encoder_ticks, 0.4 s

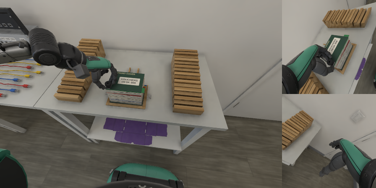R joints 117 105 -84 126 -93 76 -159, 403 -404 257, 1 1 -100, 100 0 1, 96, tips 15 -12 123, 21 106 124, 4 106 125, -13 107 122, -28 104 102. L joints 126 79 -121 134 75 -50 26, 425 190 125, -1 1 -100, -83 56 2, 27, tips 15 -26 124, 24 -68 125, 6 -69 126, -10 -41 66, -22 -39 59. Torso joints 222. Base. Head 8 45. Camera 143 11 462, 59 10 -80, 14 -99 -2
3380,3246,1087,3482,991,2917,244,96,15,-12,123,21,106,124,4,106,125,-13,107,122,-28,104,102,3477,2949,668,3572,2905,1484,2343,27,15,-26,124,24,-68,125,6,-69,126,-10,-41,66,-22,-39,59,222,0,0,2048,2138,2560

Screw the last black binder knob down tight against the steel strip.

3360,3246,1115,3480,1000,2918,243,96,15,-12,123,21,106,124,4,106,125,-13,107,122,-28,104,102,3402,2799,763,3637,2669,1135,3081,27,15,-26,124,24,-68,125,6,-68,125,-10,-41,66,-21,-40,59,218,0,0,2048,2139,2559
